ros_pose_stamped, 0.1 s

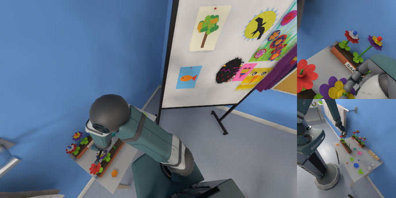R 295 398 199, -14 -5 -99, 64 76 -13, 4, tips 18 33 107, 19 59 108, 7 44 67. Base. Camera 15 148 962, 64 -21 -74, -32 -95 0
pose: {position: {x: 0.2948, y: 0.3985, z: 0.1987}, orientation: {x: -0.344, y: -0.936, z: 0.047, w: 0.058}}
gripper: {position: 0.0035}
thumb: {thumb_x: 0.0179, thumb_y: 0.0326, thumb_z: 0.1069}
index: {index_x: 0.0188, index_y: 0.0586, index_z: 0.1084}
middle: {middle_x: 0.0066, middle_y: 0.0436, middle_z: 0.0674}
base: {forward: 0.0000, left: 0.0000, turn_left: 0.000}

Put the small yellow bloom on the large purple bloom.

pose: {position: {x: 0.2947, y: 0.3983, z: 0.1981}, orientation: {x: -0.343, y: -0.936, z: 0.047, w: 0.058}}
gripper: {position: 0.0009}
thumb: {thumb_x: 0.0179, thumb_y: 0.0336, thumb_z: 0.1059}
index: {index_x: 0.0188, index_y: 0.0566, index_z: 0.1073}
middle: {middle_x: 0.0066, middle_y: 0.0437, middle_z: 0.0670}
